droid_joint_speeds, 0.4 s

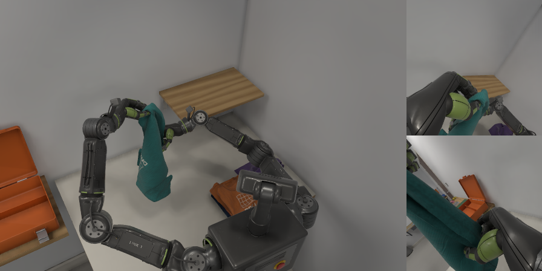R joints 84 9 -59 61 120 -57 29, 528 146 350, -58 74 -35, 79 61 0, 23, tips 15 20 125, 15 73 126, 6 44 74, -10 40 66, -21 39 59. L joints 120 51 -74 74 127 -66 47, 510 176 562, -8 -88 -47, -99 13 -8, 0, tips 17 -44 122, 21 -59 125, 4 -58 125, -12 -53 122, -27 -55 109. Torso joints 364. Base. Camera -451 496 1429, 62 -36 -70, -46 -89 5

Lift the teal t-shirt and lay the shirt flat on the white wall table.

[0.02, 0.00, 0.04, -0.10, 0.03, -0.09, -0.06, 1.00, 0.006, 0.060, -0.015, 0.006, -0.057, -0.015, 0.000, 0.000, -0.008, 0.000, 0.000, -0.008, 0.002, 0.002, -0.005, 0.00, 0.00, 0.00, 0.00, 0.00, 0.00, 0.00, 1.00, 0.000, 0.000, 0.000, 0.000, 0.000, 0.000, 0.000, 0.000, 0.000, 0.000, 0.000, 0.000, 0.000, 0.000, 0.000, 0.000, 0.000, 0.000, 0.000]
